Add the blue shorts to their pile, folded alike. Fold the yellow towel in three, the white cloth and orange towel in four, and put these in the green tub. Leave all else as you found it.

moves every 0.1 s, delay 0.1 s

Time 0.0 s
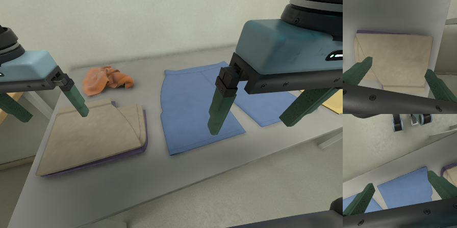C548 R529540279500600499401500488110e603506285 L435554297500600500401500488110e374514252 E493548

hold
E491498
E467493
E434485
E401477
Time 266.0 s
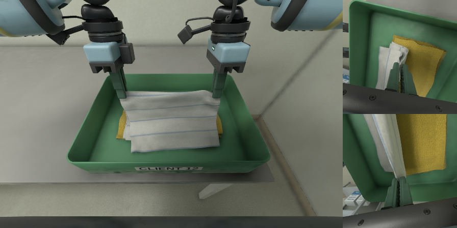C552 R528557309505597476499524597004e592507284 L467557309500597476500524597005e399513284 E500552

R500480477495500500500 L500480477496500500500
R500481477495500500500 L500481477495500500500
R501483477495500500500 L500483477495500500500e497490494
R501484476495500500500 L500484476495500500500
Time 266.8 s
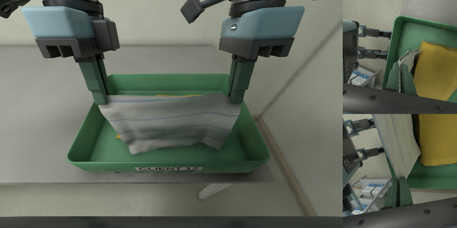C552 R528543289506593464500536593004e595501279 L467543289500594465500535594005e396506280 E500552

R501491478496501500500 L500492478496500500500
R501495484497501500500 L500495485497500500500
R500497492 L500497493
L500499498
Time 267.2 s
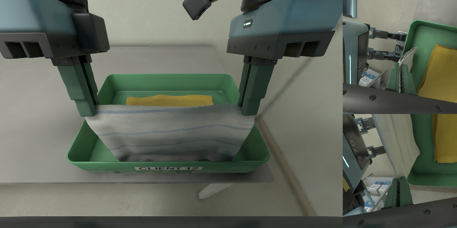C552 R528540281505591460500541591004e597499277 L467540281500592460500540592005e394505278 E500552

hold
hold
hold
hold
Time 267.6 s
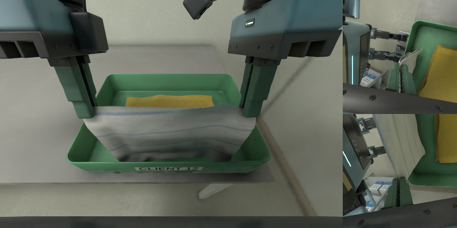C552 R528540281505591459500541591004e597499277 L467540280500592460500540592005e395505278 E500552

hold
hold
R500505503501500500500 L499505503
R500510507502500500500 L500510507501500500500
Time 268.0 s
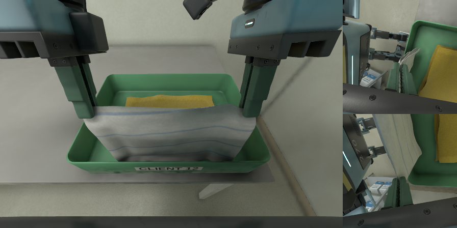C552 R528540281505591460500540591004e597499277 L467540281500592460500540592005e394505278 E500552

R500513512503500500500 L500513512503500500500
R500515516504500500500 L500514516505500501500
R500514519505500500500 L500513519505500500500
R500512521505500500500 L500512520505500500500e501502502
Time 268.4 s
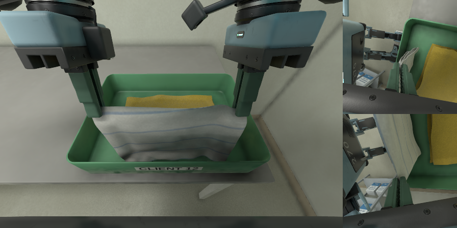C552 R528546287505594465500535594004e597502279 L467546287500594465500535594005e395508280 E500552

R500511521505500500500 L499511521505500500500
R500511521506500500500 L499511521506500500500
R500512520505500500500e497502502 L500513520505500500500
R500514518504500500500 L500514518504500500500
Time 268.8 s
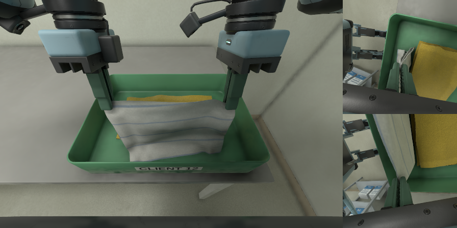C552 R528551296505596472500528596004e595504281 L467552296500596473500527596005e396510281 E500552

R500516517504500500500 L500515517503500500500
R500517517503500500500 L500516517504500500500
R500518516503500500500 L500518516e502504503
R500518515503500500500 L500518516503500500500e501506503
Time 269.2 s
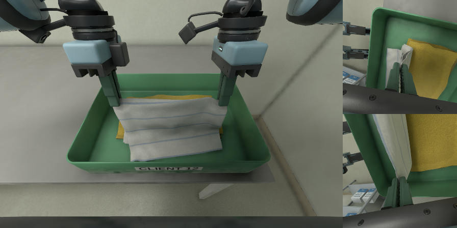C552 R528558303505597476500524597004e594507283 L467557302500597477500523597005e397512283 E500552

R500518515503500500500 L500518516504499500500e500508503
R499518516503500500500 L499519515504500500500e501507503
R500518516504500500500 L500518515503500500500
R500518515504500500500 L500518516503500500500
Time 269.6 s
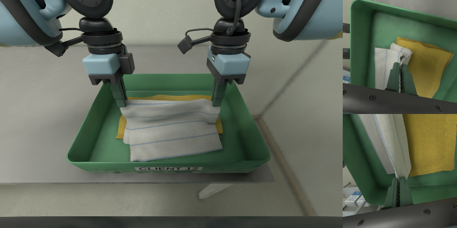C552 R528567310506598481500519598004e593510285 L467566310500598482500518598005e398516285 E500552

R500518516503500500500 L500518516503500500500
R500518516503500500500 L499517516503500500500
R500517516503500500500 L500518516503500500500
R500517515503500500500 L500518516504500500500
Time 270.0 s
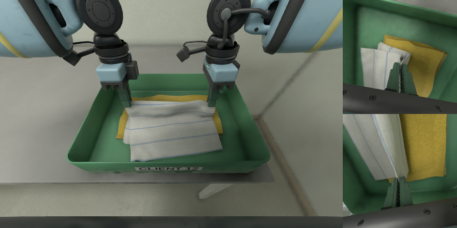C552 R528573316506599485500515599004e592514287 L467573316500599485500515599005e399520286 E500552

R500518516503500500500 L500518516504500500500
R500518516504500500500 L500517516503500500500
R500518516504500500500 L500517516503500500500
R500516515503500500500e495505503 L500517515503499500500e504504504
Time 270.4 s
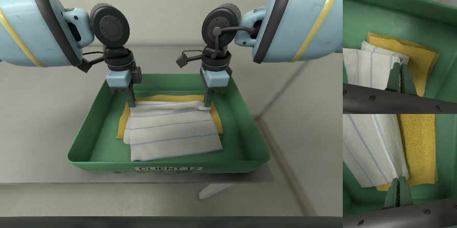C552 R528582324506599491499509600004e590518289 L467582324500600490500510600005e401524288 E500552

R500513512502500500500 L500514512503500500500
R500509508502500500500 L499509509
R500506504 L499505504
hold
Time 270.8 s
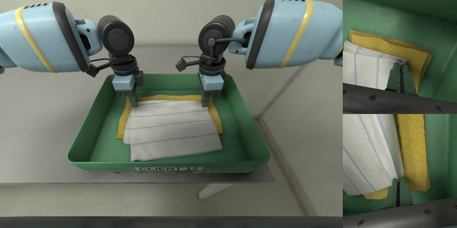C552 R528586328505600493499507600003e589520290 L467586328500600493500507600005e402525289 E500552

hold
hold
R501494496499500500500 L500495496
R501486492 L500486492499500500500
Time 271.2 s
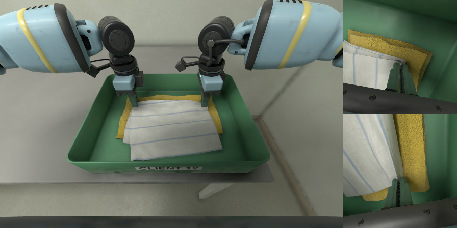C552 R528585327505600492499508600003e589519290 L467585327500600493500507600005e401525289 E500552

R500478488498500500500 L500477488497500500500
R500471485497501500500 L500471485497500500500
R500468483496501500500 L500468483497500500500
R500468483496500500500 L500468483496500500500e498482494
